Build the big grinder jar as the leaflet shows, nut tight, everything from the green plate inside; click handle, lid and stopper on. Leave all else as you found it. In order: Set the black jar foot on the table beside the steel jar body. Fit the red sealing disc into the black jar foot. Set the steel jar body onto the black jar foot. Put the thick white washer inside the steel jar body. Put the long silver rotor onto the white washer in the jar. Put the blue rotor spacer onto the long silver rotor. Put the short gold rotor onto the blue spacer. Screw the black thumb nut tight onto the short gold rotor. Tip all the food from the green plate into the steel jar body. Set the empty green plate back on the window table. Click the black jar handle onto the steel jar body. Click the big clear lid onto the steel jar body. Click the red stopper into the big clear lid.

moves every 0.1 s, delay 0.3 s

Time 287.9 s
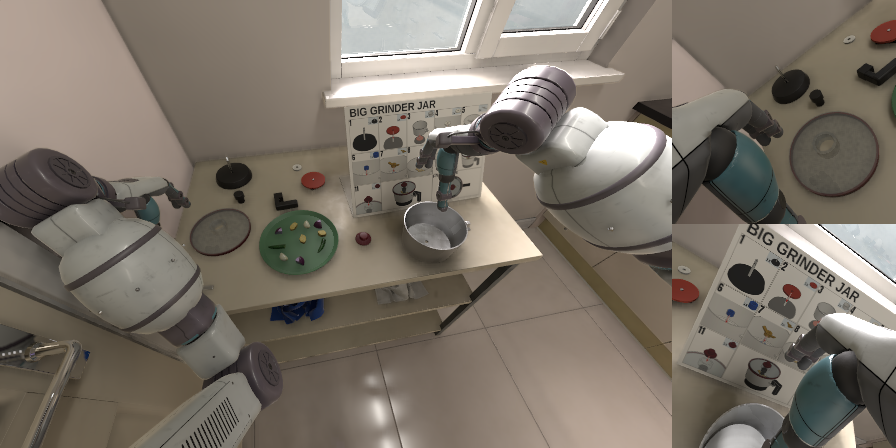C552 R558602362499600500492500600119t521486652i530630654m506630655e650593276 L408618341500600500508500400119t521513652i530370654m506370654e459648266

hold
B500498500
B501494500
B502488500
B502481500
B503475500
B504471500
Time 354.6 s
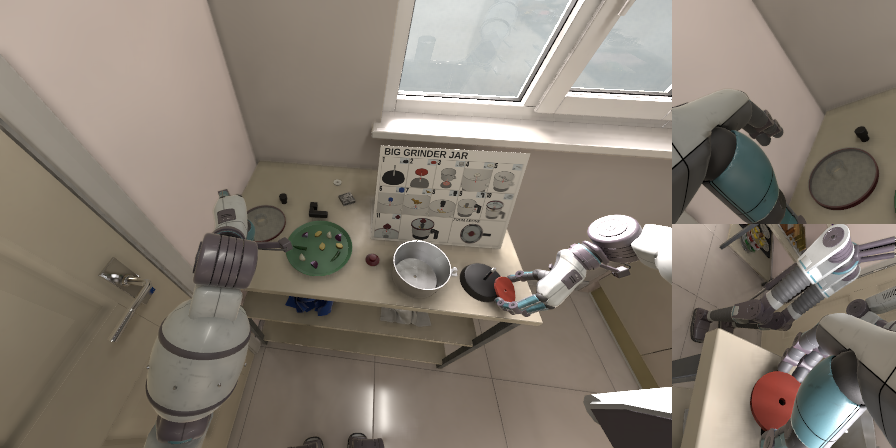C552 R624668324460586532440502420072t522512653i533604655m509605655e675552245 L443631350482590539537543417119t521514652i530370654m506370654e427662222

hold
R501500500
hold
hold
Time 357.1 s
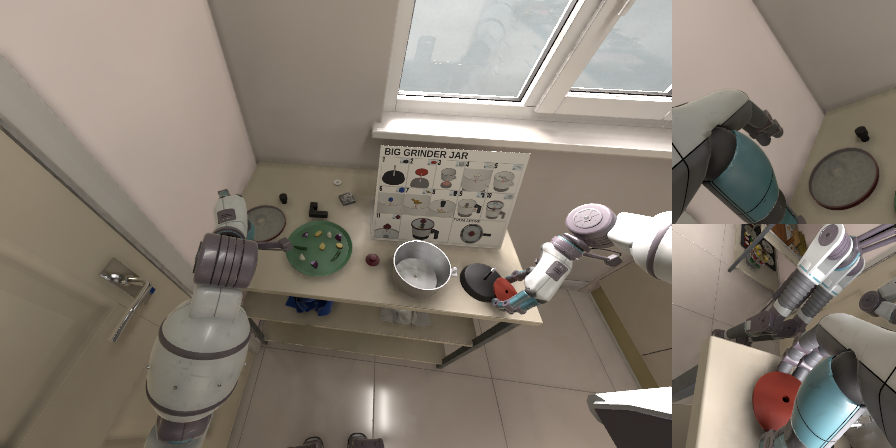C552 R623671325478596517440500420073t522511653i534604655m509604655e674556252 L443631350482590539537543417119t521514652i530370654m506370654e427662222

R499501500498500498500
hold
Rt500501500
hold
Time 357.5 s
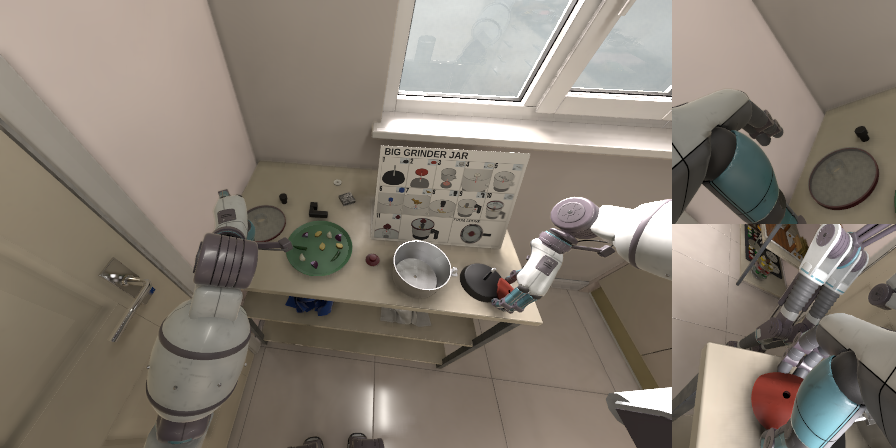C552 R623671325487599511440501420071t522512653i534604655m509603655e673557256 L443631350482590539537543417119t521514652i530370654m506370654e427662221

R500499500
R500498499
R500497499
R500497500
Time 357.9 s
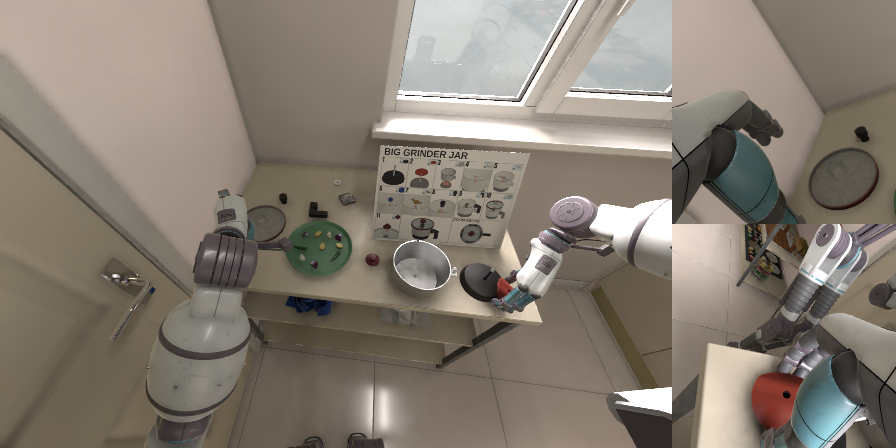C552 R623671325487599511440500420071t522512653i534604655m509603655e673557256 L443631350482590539537543417119t521514652i530370654m506370654e427662222

R500496500
R500495500
R500495500
R500495500
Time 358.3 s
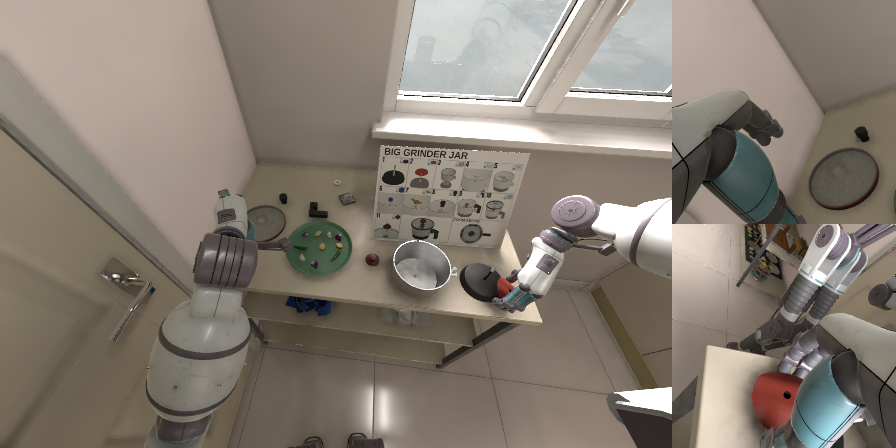C552 R623670325487599511440501420071t522512653i534604655m509603655e673557255 L443631350482590539537543417119t521514652i530370654m506370654e427662222

R500494500
R500494500
R500496500
hold
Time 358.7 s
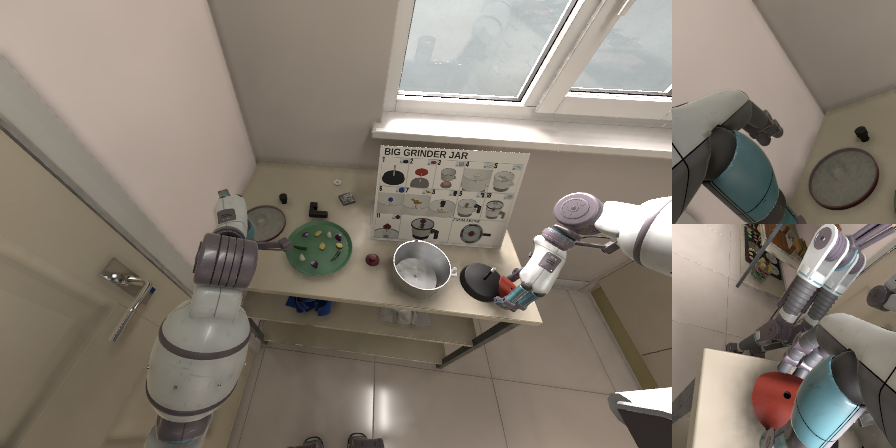C552 R623667325487599511440501420071t522512653i534604655m509603655e673556254 L443631350482590539537543417119t521514652i530370654m506370654e427662222

hold
hold
R501495500499503501500 L516501501498504500500
R502488499498507501500 L535502502497508501500
R503485499496511502500 L550502503496511502500e501499522
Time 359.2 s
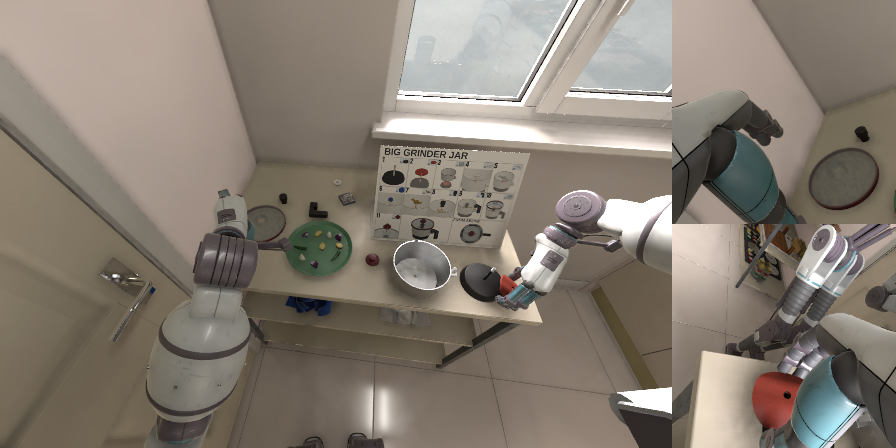C552 R623666325487599511440501420071t522512653i534604655m509603655e673556254 L443631350482590539537543417119t521514652i530370654m506370654e427662222

R503485499495514502500 L559503503495514502500e491496530
R503484499495516502500 L562504504494515501500e501497531
R502484499494517502500 L563504504494516500500e504496535
R502486499494517502500 L565504503495516500500e502494538
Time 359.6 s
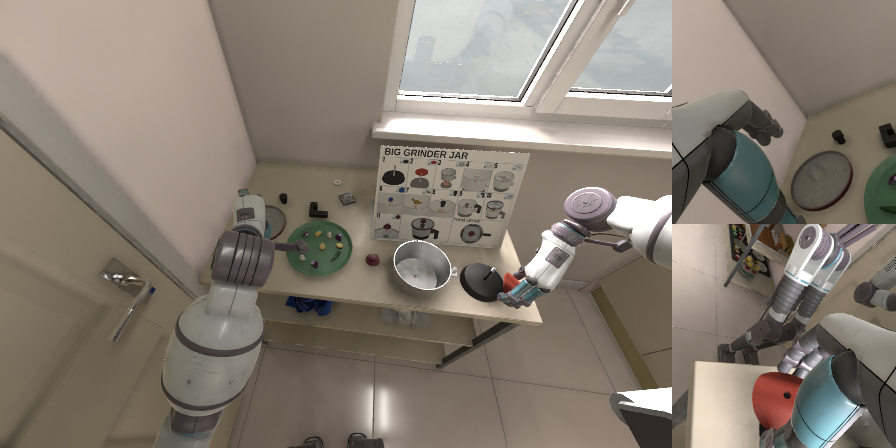C552 R623661325486599508430496429071t522512653i534604655m509603655e674553250 L460631351485592537525539412119t521514652i530370654m506370654e427662230

R503486500494517501500 L565505503495516500500e499491542
R502486502494517501500 L565503504495516499500e501489543
R501488503494517501500 L564504504495516499500e499485547
R500489505495517501500 L564504503495517499500e502483547
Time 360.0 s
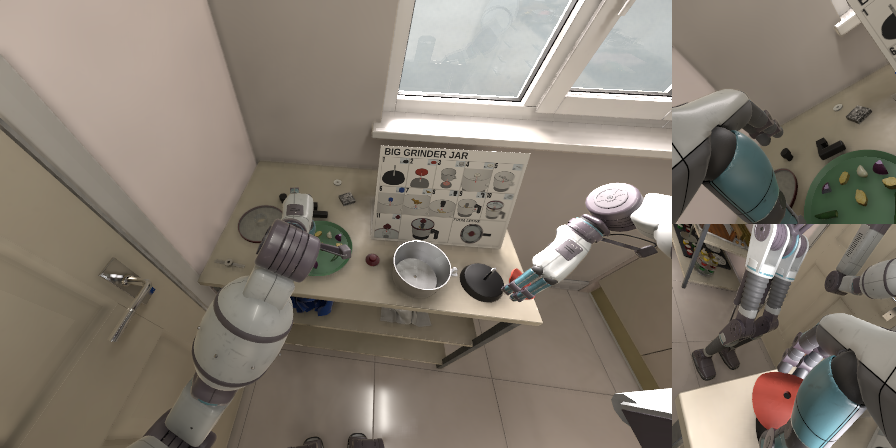C552 R624654324485599503415489449071t522512653i534604655m509603655e675550245 L488634352491594532503532405119t521514652i530370654m506370654e429659246

R499490508495516501500 L564504503496517499500e506482545
R499492509494516501500 L564504503496516499500e517486536
R498495510494517500500 L564505504496516498500e528491527
R498497511494517500500t499501500 L565504504496517498500e533493522
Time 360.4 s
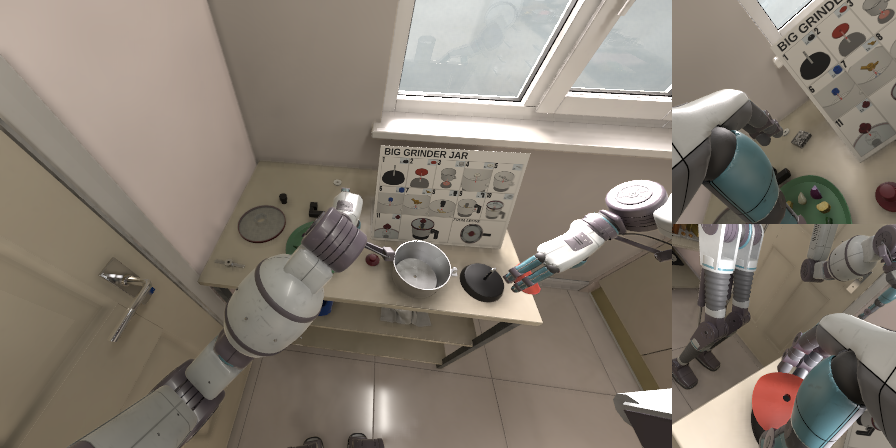C552 R625649325485599498405485474071t522512653i534604655m509603655e676548242 L516635353497596527480526405119t521514652i530370654m506370654e431652267

R497497512495517500500 L565504503497517498500e533493520
R497498512495517499500 L564503504498516497500e533491519
R497500511494517499500t500501500 L563504504498516497500e533490518
R497500511494516499500 L563503503498516497500e532487519
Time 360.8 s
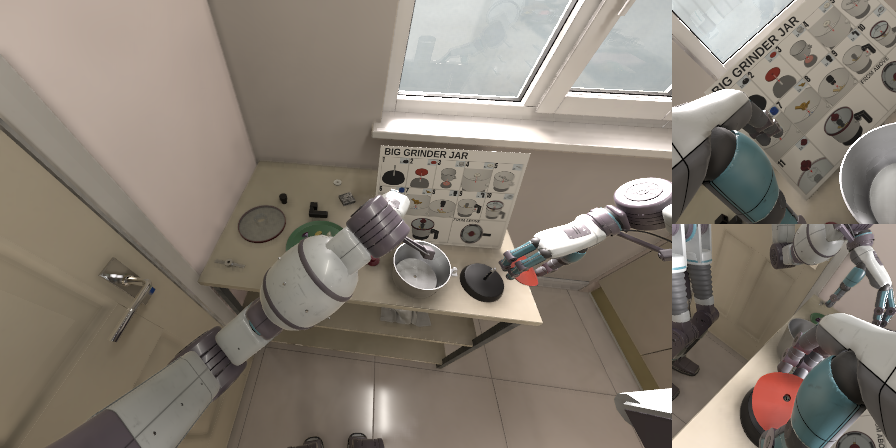C552 R624647330483598492401483500071t522512653i534604655m509603655e676548241 L544638355503598521458521411119t521514652i530370654m506370654e444648278

R497501511495516499500 L561503503498516497500e520477532
R497501511495517499500 L551503503499513497500e505469541
R497501511494517498500 L537502503499509497500e499470537
R497500510494516498500 L519501501499505497500e498482521
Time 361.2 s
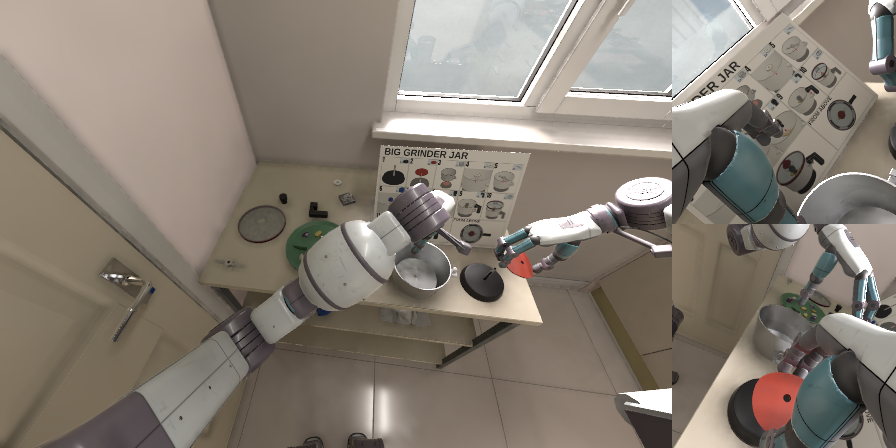C552 R622647335483598487404487526071t521512653i534603655m509603655e676548241 L572639356509598516439519423119t521514652i530370654m506370654e457641289

R496499510495516498500 L506500500499502498500
R497500509495516497500
R497500508495514497500
R498501507496511498500
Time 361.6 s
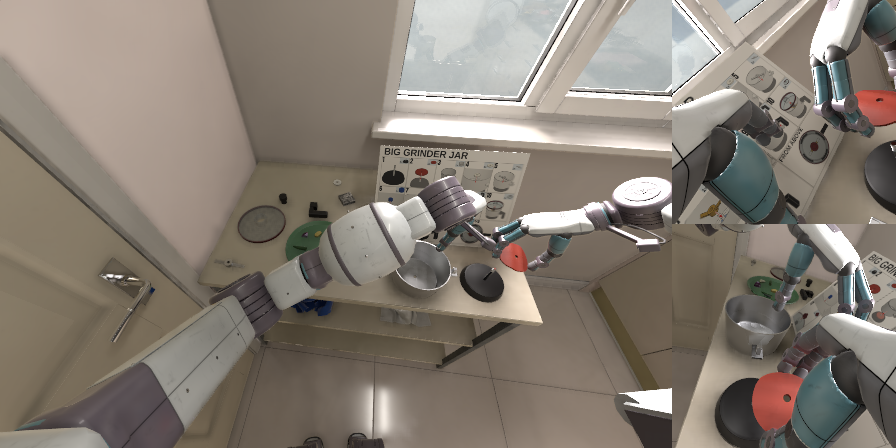C552 R621647339482597482414493550071t521512653i534603655m509603655e676548241 L585640357513598514431519430119t521514652i530370654m506370654e457633299

R499500506497509499500
hold
hold
hold
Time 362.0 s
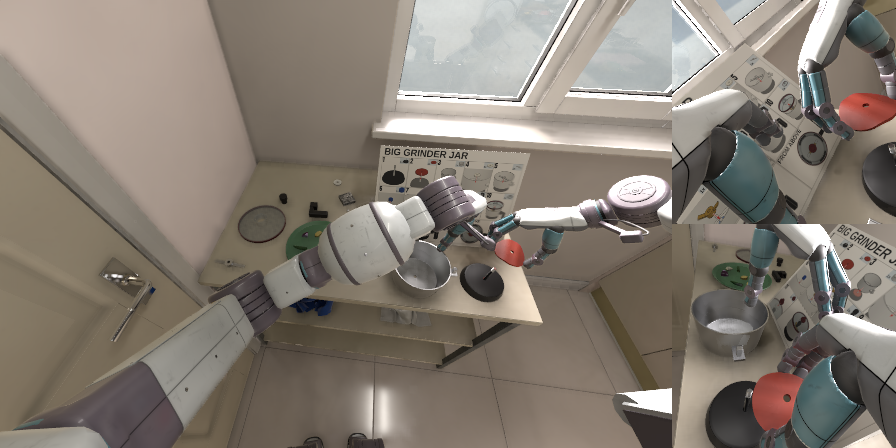C552 R620647343481596479425500567071t521512653i534603655m509603655e676548241 L585640357514598514431519430119t521514652i530370654m506370654e457633299

hold
R496502497499500499500
R491503493498500498500
R488504490498500497500
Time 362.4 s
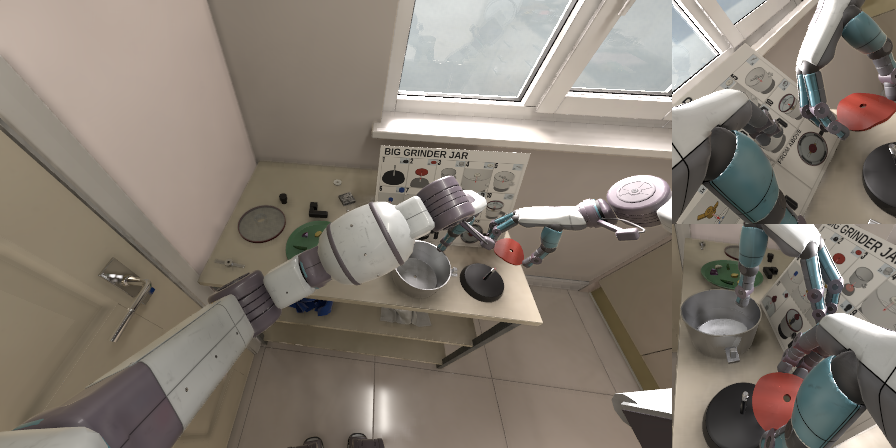C552 R620647343481596479427501568071t521512653i534603655m509603655e676548241 L585640357514598514431519430119t521514652i530370654m506370654e457633299

R486503489498500497500
R485504488498500497500
R485505487498500497500
R488508490498500498500
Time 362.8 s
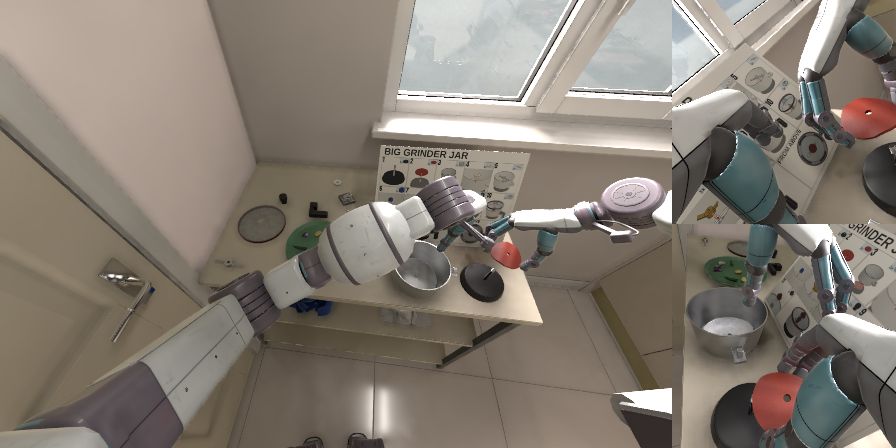C552 R616648339484596476427505568071t521512653i534603655m509603655e676547240 L585640357514598514431519430119t521514652i530370654m506370654e457633299

R492511494498500498500
R496511497
R499508499
R500504500
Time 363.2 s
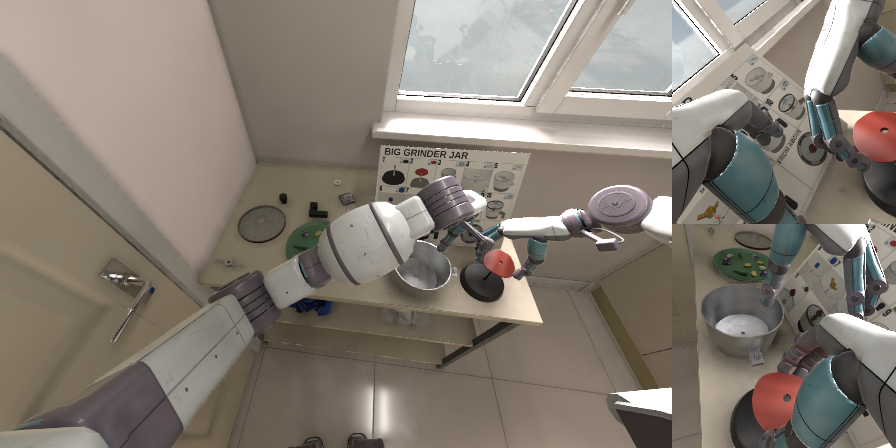C552 R611651335488596473428510568071t521512653i534603655m509603655e676548241 L585640357514598514431519430119t521514652i530370654m506370654e457633299

hold
hold
hold
R501501500
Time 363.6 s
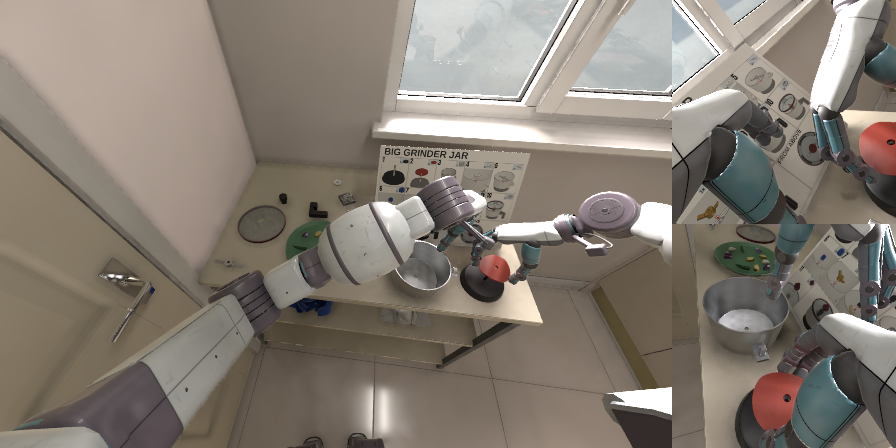C552 R610654334488595473428511568071t521512653i534603655m509603655e676548241 L585640357514598514431519430119t521514652i530370654m506370654e457633299

hold
R501502500
R500502500
R500503500
R500503500
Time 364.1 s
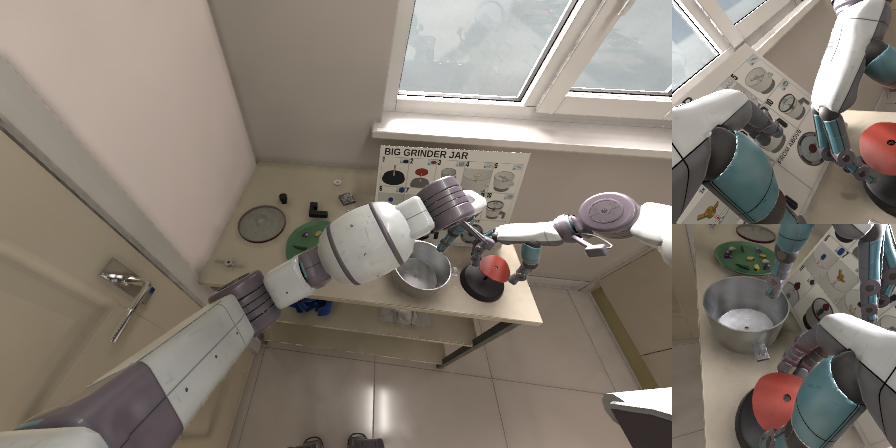C552 R610655334488596473428511568071t521512653i534603655m509603655e676548241 L585640357514598514431519430119t521514652i530370654m506370654e457633299

R500503500
R500503500
R500504500
R500504500
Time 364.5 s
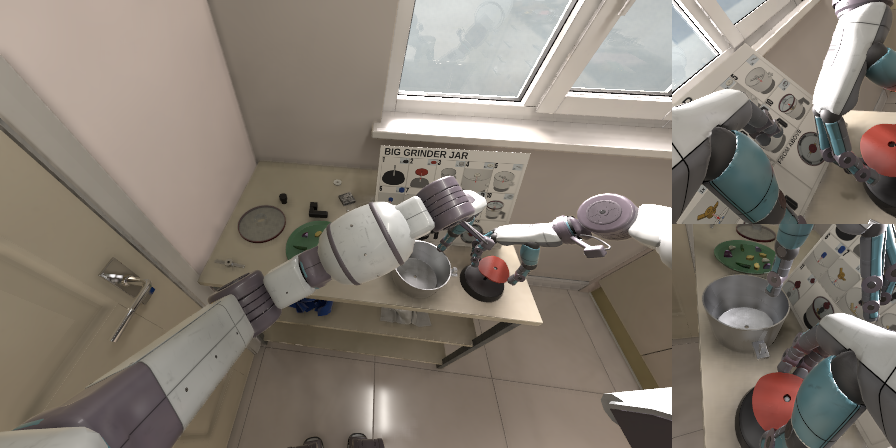C552 R610656334488595473428511568071t521512653i534603655m509603655e676549242 L585640357514598514431519430119t521514652i530370654m506370654e457633299

hold
hold
hold
R500506500
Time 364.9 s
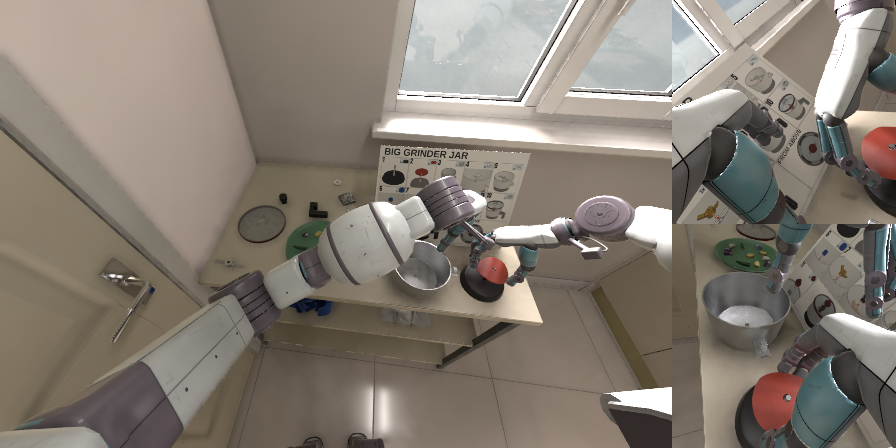C552 R610657334488595473428511568071t521512653i534603655m509603655e676549242 L585640357514598514431519430119t521514652i530370654m506370654e457633299

R500512500
R500515500
R500513500
R500507499
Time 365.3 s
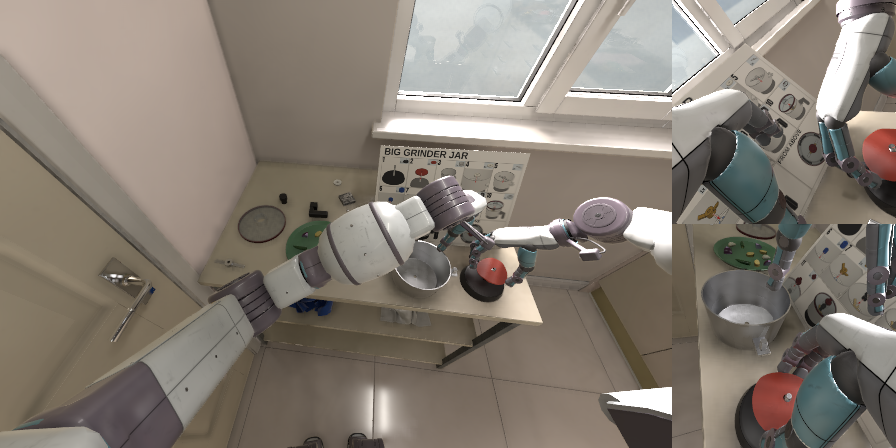C552 R610660334488595473428511568071t521512653i534603655m509603655e676550244 L585640357514598514431519430119t521514652i530370654m506370654e457633299

hold
R500500500
L500500500
hold
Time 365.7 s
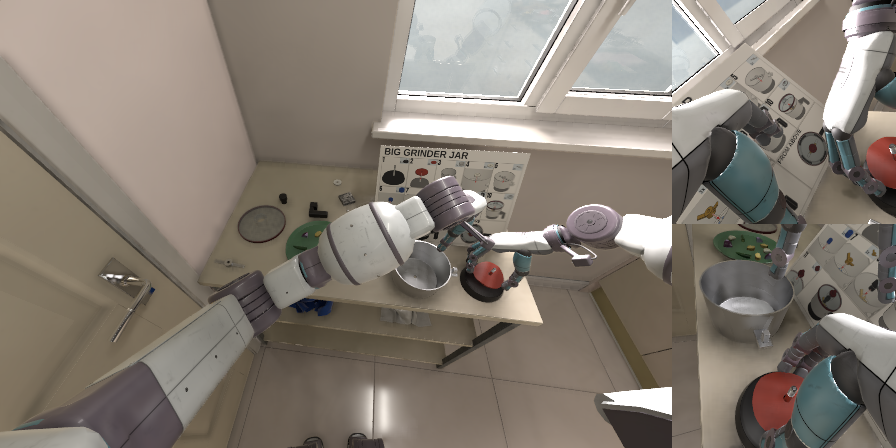C552 R610663334488595473428511568071t521512653i534603655m509603655e675551245 L585640357514598514431519430119t521514652i530370654m506370654e457633299

hold
Le505505493
Le513515482
L500500500e520521473
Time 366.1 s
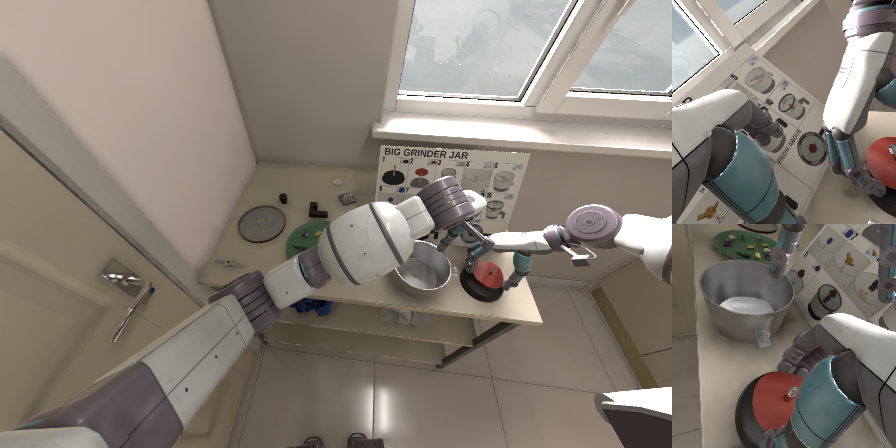C552 R610663334488595473428511568071t521512653i534603655m509603655e675551245 L585640357514598514431519430119t521514652i530370654m506370654e457633299

Le523521470
Le525518470
L500500500e527517469
Le528515469
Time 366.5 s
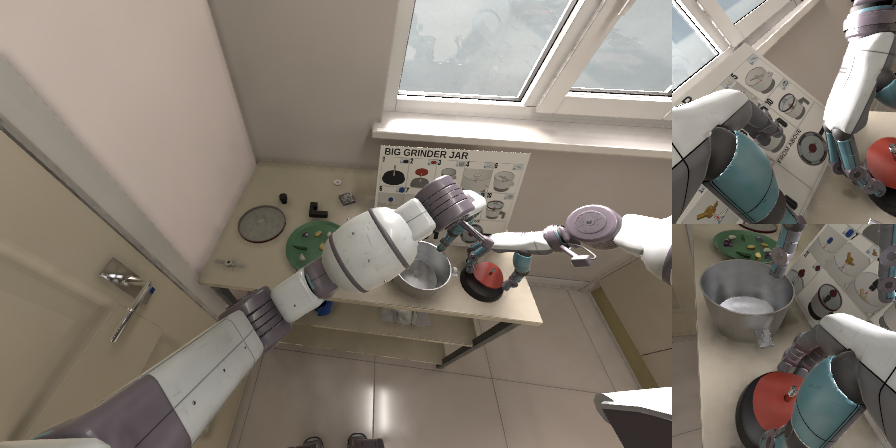C552 R610663334488596473428511568071t521512653i534603655m509603655e675551245 L585640357514598513431519430119t521514652i530370654m506370654e464640289

L500499501e529512469
Le530510469
Le531508469
Le530506471
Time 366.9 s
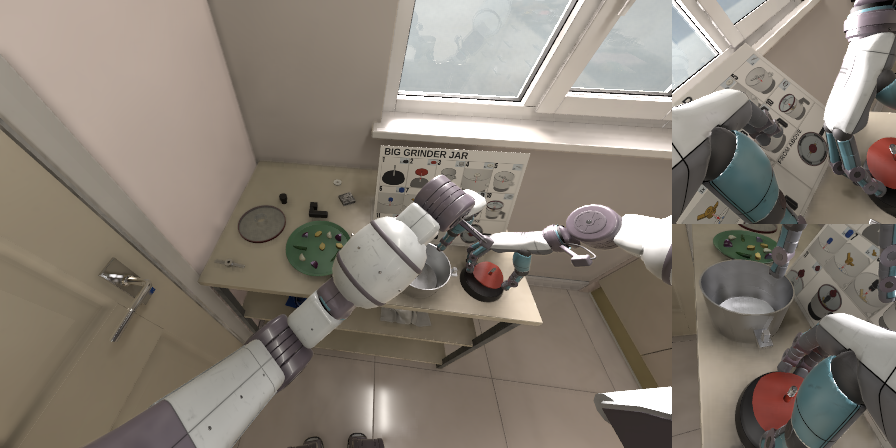C552 R610664334488596473428511568071t521512653i534603655m509603655e675551245 L585640357514598513431519431119t521514652i530370654m506370654e477647276

L500500500e520503481
hold
hold
L487493497502495501500e483502507
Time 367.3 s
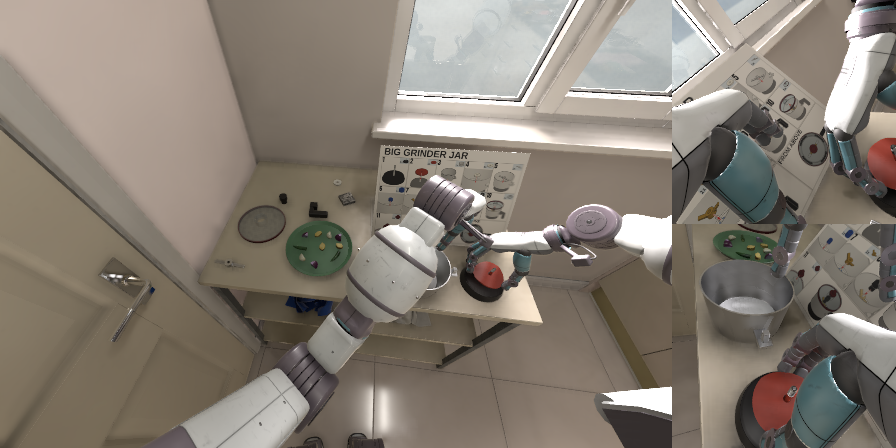C552 R610663334488596473428511568071t521512653i534603655m509603655e675551245 L585640357514598513431519431119t521514652i530370654m506370654e488649265

Rt500501500i500499500 L474489493503490502500e464504516
Rt500499500i500501500m500501500 L459492490504486502500e443504522
L449500487505484502500e428502524
Rt500498500i500502500m500502500 L443505486505483502500e427500518
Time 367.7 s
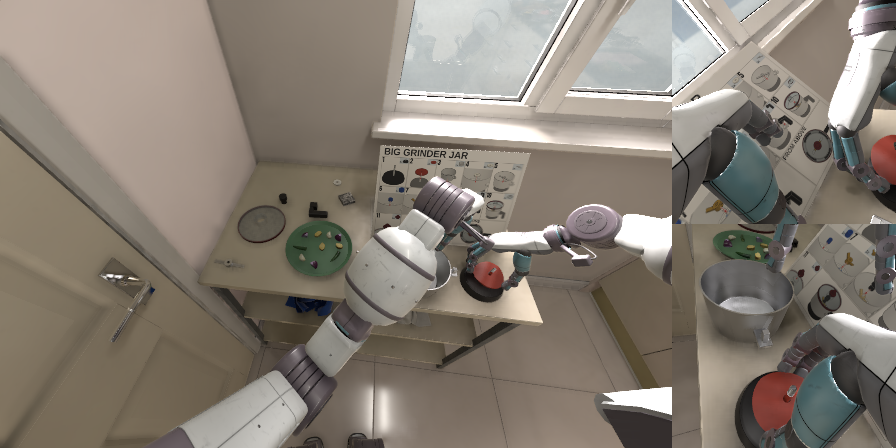C552 R610663334488595473428511568071t521512653i534603655m509603655e675551245 L579638356511598517436520426119t521514652i530370654m506370654e481650267

R500497500 L441508486505482502500e443505497
R501485500t500496500i500504500m500504500 L442510486506482502500e459512477
R499471500t500493500i500507500m500508500 L443510485506482502500e466514467
R491463502500501499500t500492500i500508500m500509500 L443511485507482501500e466513464
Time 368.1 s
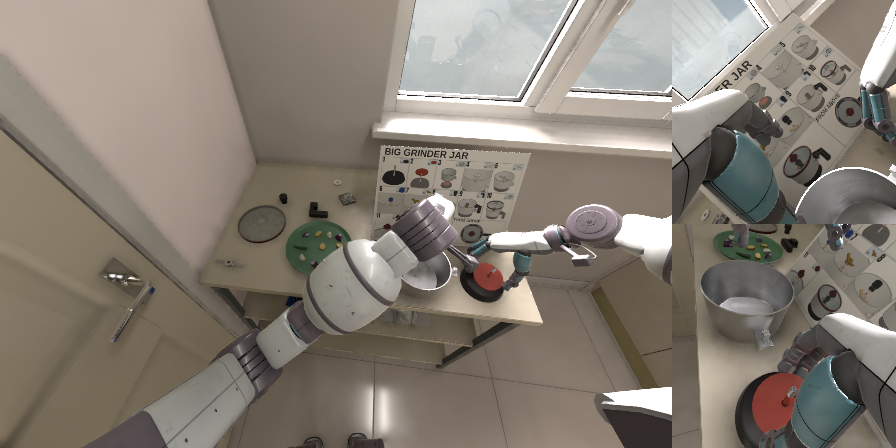C552 R610663334488595473428511568074t521511653i534605655m509605655e676551244 L556639351503596527456526414119t521514652i530370654m506370654e453652272

R480462508499502496500 L442510486508482501500e465510463
R463474515498503493500 L441512486508482501500e465509461
R448486521498504491500 L441512487508482500500e465506460
R442493523498505490500 L441513487509483500500e464504458
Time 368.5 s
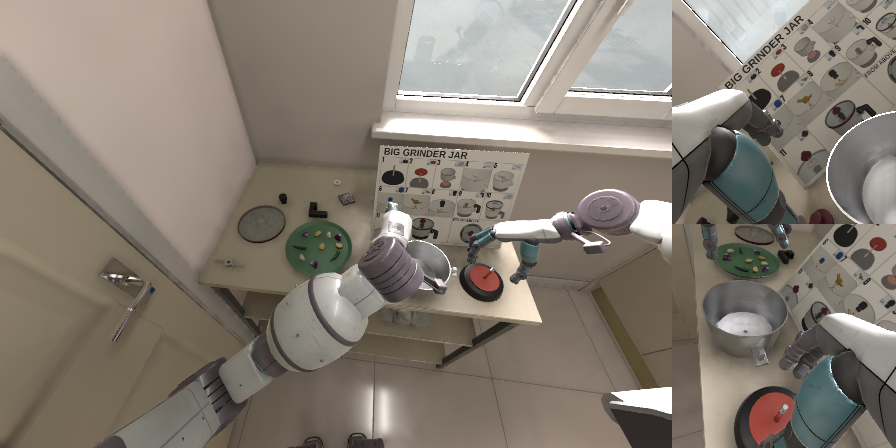C552 R606649336490596473429513569090t521503653i534613655m509614655e676548242 L530643345494593537479536409119t521514652i530370654m506370654e437658257

R442491524499505490500e486518553 L442511488510483500500e465501458
R442492522499505490500e481516558 L442512486510483499500e465498458
R442492522500505489500 L442512486510483498500e465495459
R443495522500505489500 L443511487510484498500e469494457
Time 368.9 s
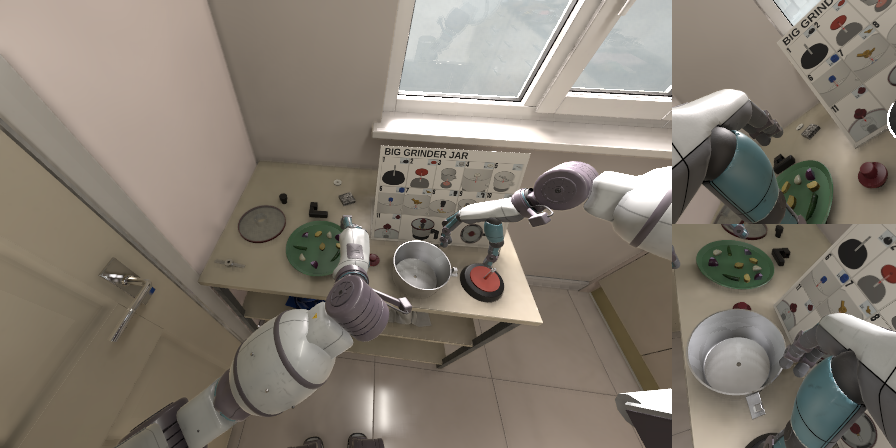C552 R583644345502595470437525573092t521502653i534614655m509614655e672555260 L505647339485587547503548412119t521514652i530370654m506370654e421659238

R447499521500505490500 L446510488510485498500e476494454
R459508516500504492500 L455510489509488498500
R474514509500502494500 L467508492507491498500
R488511503500501497500 L482504496
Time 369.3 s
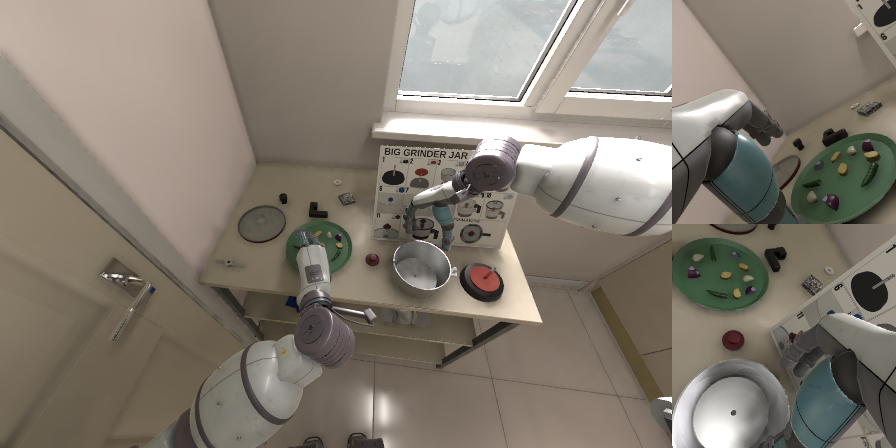C552 R560642354515594469448535578092t521502653i534614655m509614655e659562287 L480651334477580555525560424119t521514652i530370654m506370654e408657220

L495502498501498501500
R501501500
R501501500
hold
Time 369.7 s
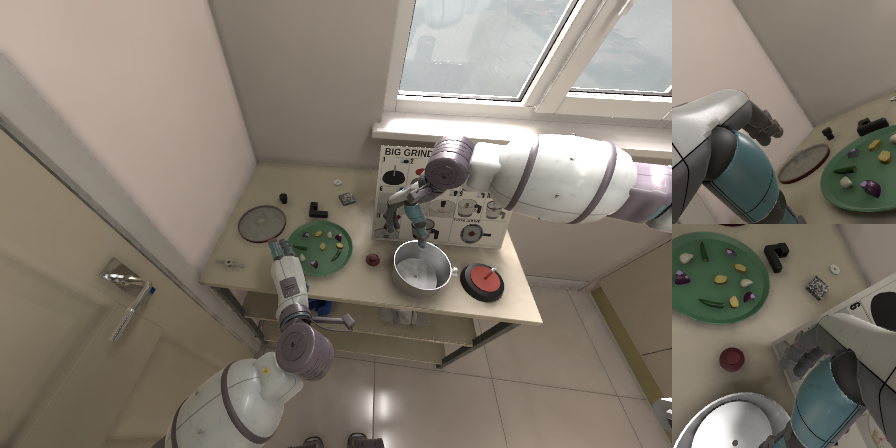C552 R553645357520593468452538579092t521502653i534614655m509614655e653566296 L471653332474577559532564430119t521514652i530370654m506370654e403655213

hold
L499500500
R500500500 L499500500
hold
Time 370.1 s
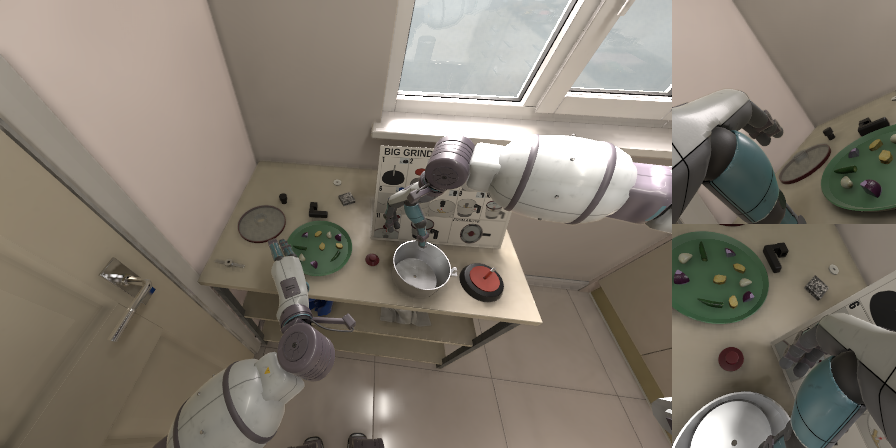C552 R553646357520593468451537579092t521502653i534614655m509614655e653566295 L471653332473577559531564430119t521514652i530370654m506370654e404655212

hold
R499504500t500504500i500497500m500497500
R498508499t500508500i500494500m500493500
R498510498t500511500i500491500m500490500
R498509499t500511500i500490500m500489500
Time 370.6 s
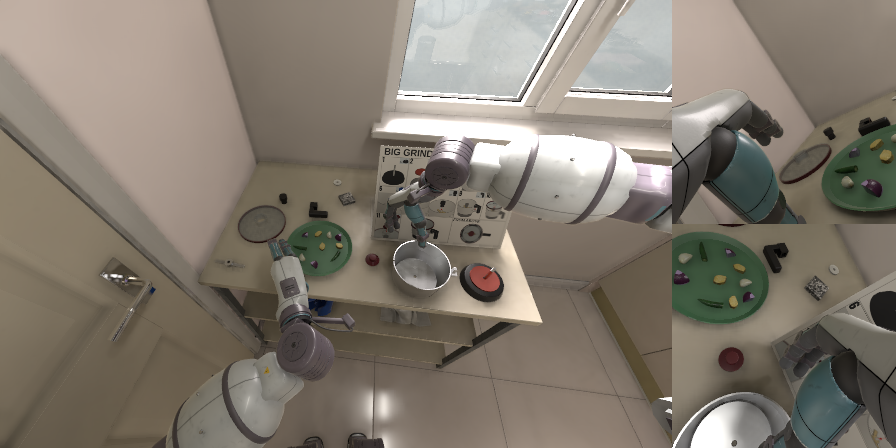C552 R553646357520593468451537579092t521502653i534614655m509614655e652566296 L471653332473577559531564430119t521514652i530370654m506370654e403655212

R498509499t500511500i500489500m500489500
R498510498t500510500i500489500m500489500
R500510498t500509500i500489500m500489500
R501509498t500509500i500489500m500489500
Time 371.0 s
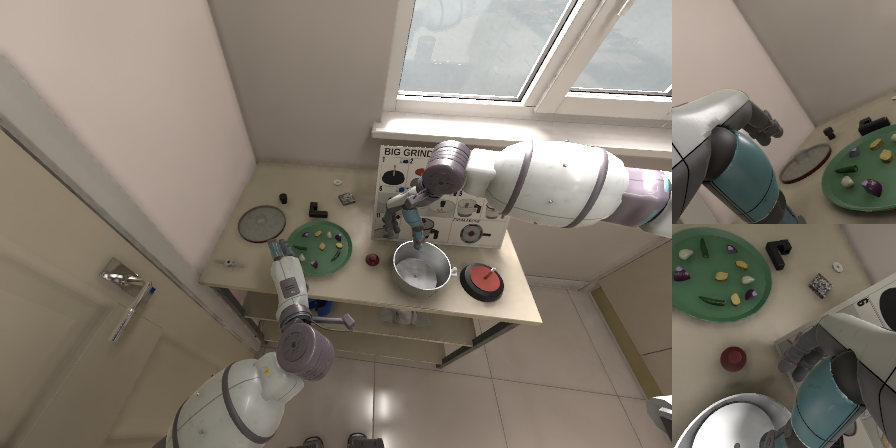C552 R552650356520593468451537579068t521514653i534603655m509603655e652568296 L471653332473577559531564430119t521514652i530370654m506370654e403655212

R501509498t500509500i500489500m500489500
R501510498t500509500i500494500m500494500
R501510498t500503500i500495500m500495500
R500509499t500503500
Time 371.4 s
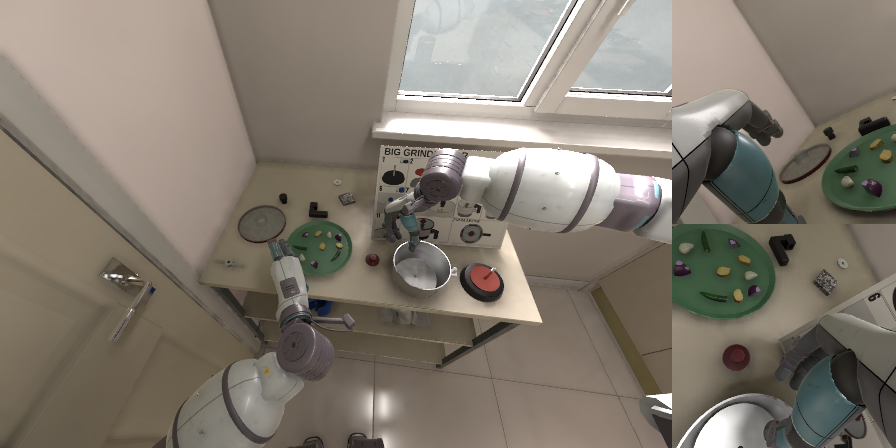C552 R552654356520593468451538579043t521526653i534589655m509589655e651570296 L471653332473577559531564430119t521514652i530370654m506370654e403655212

R500507499t500500499
R501506499t500503499i500498499m500498499
R501505499t500502500i500500499m501500500
R501504499i500499499m500499499
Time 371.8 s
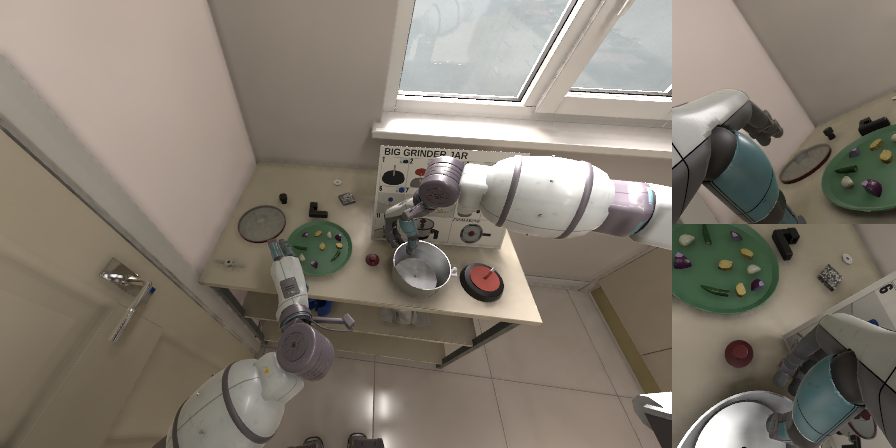C552 R552658355520593468451538579031t521531653i534582655m509582655e651572295 L471653332473577559531564430119t521514652i530370654m506370654e403655212

R501504499i500499500
R501505500
R500503500i500501501m500501501
hold
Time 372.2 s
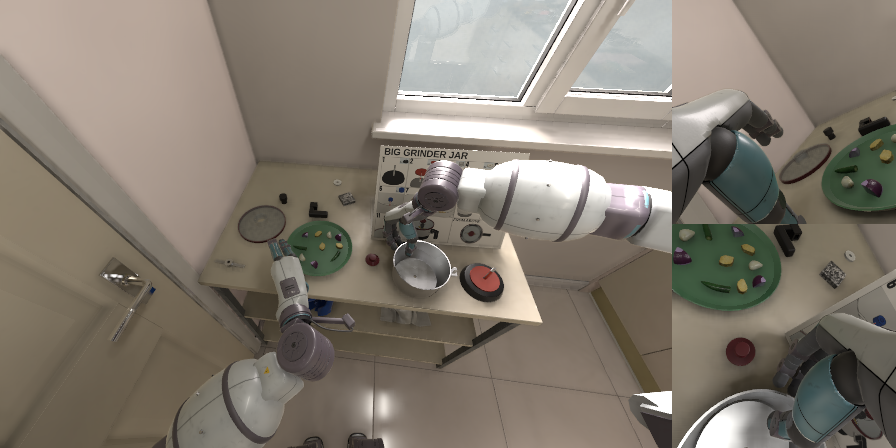C552 R552660354520593468451537579027t522533653i534581654m509581654e651572295 L471653332473577559531564430119t521514652i530370654m506370654e403655212

hold
hold
hold
hold
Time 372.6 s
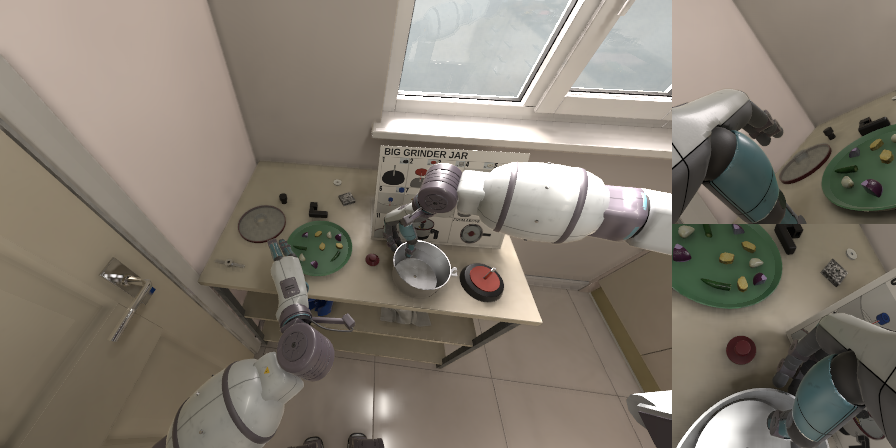C552 R552661354520593468451537579028t522534653i534582655m509582655e651573295 L471653332473577559531564430119t521514652i530370654m506370654e403655212

hold
R500501499
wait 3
Rt500503500i500496500m500496500
Rt500505500i500494500m500494500
Ri500494500
Rt500504500i500494500m500494500
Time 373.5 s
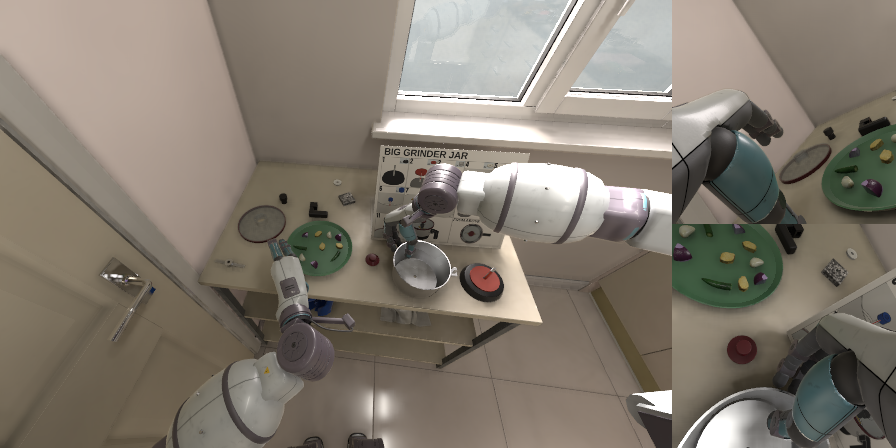C552 R552661354520593468451537579027t522534653i534581655m509581655e651573295 L471653332473577559531564430119t521514652i530370654m506370654e403655212

Rt500504500i500494500m500494500
Rt500504500i500494499m500494499
Rt500504500i500494499m500494499
Rt500504500i500495500m500495500
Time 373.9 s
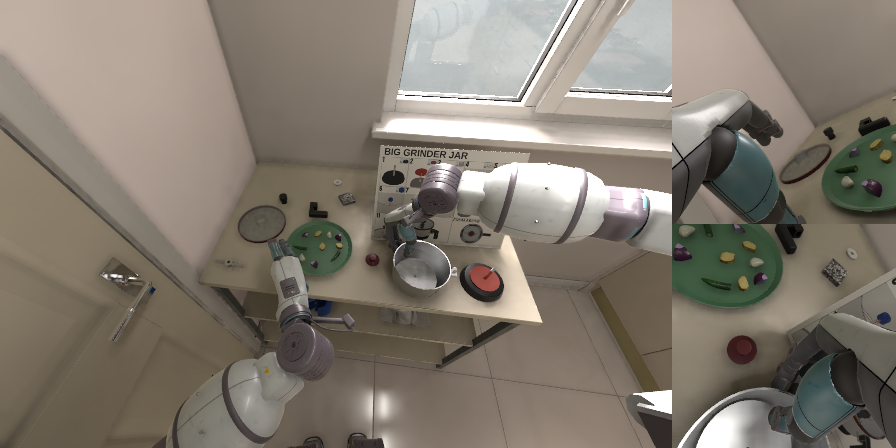C552 R552661354520593468451537579013t522540653i534573655m509573655e651573295 L471653332473577559531564430119t521514652i530370654m506370654e403655212

Rt499504500i500496500m500501500
Rt499504500i500496500m500502500
Rt500504500
Rt500503499i499498499m500498499
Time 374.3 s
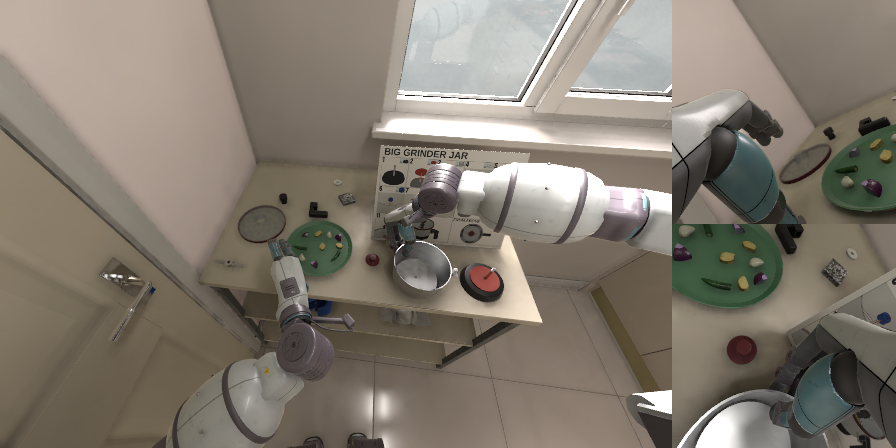C552 R552661354520593468451537579003t522545653i534567655m509568655e651573295 L471653332473577559531564430119t521514652i530370654m506370654e403655212

Rt501510497i498495498m500494498
Rt502518493i498492496m499491496
Rt502520493i498490496m499491496
Ri498489496
hold
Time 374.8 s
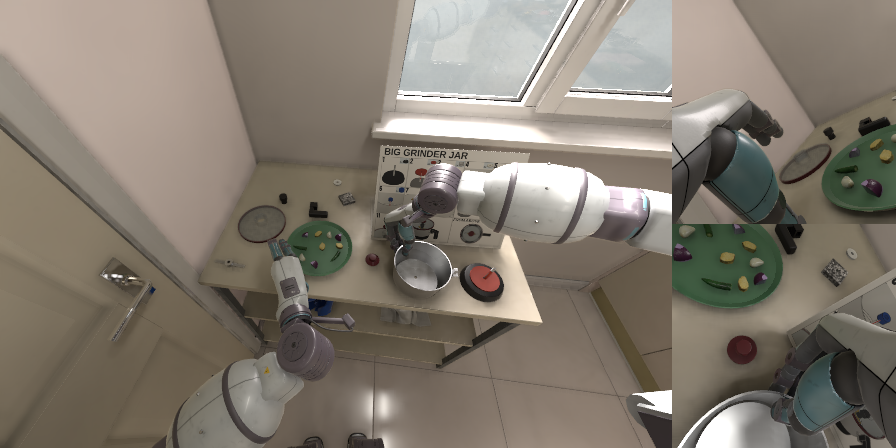C552 R552661354520593468451537579000t521547653i533566655m509567654e651573295 L471653332473577559531564430119t521514652i530370654m506370654e403655212

hold
hold
R501486500500501500500e502491500
R504471500500502500500e506485498
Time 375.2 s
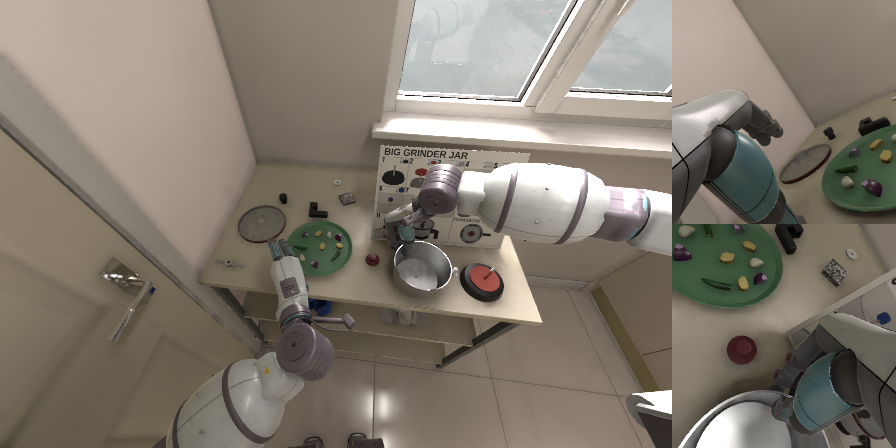C552 R552661354520593468451537579000t521548653i534565654m508567653e651573295 L471653332473577559531564430119t521514652i530370654m506370654e403655212

R512459501500504500500e511481491
R522456499499506500500e515480484
R536459499500506500500e521477473
R547470498499506499500e523480467
